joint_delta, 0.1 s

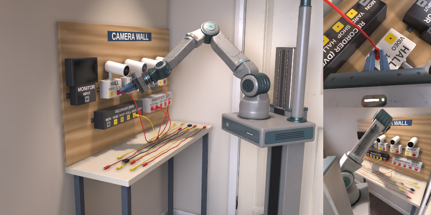R joints 70 45 63 114 33 -30 -11, 670 -233 297, 86 -23 -46, 51 47 72, 11. Torso joints 539. Base. Camera 1074 1419 542, -34 -92 -19, -94 35 0

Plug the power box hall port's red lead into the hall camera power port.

R501498502504500496502489
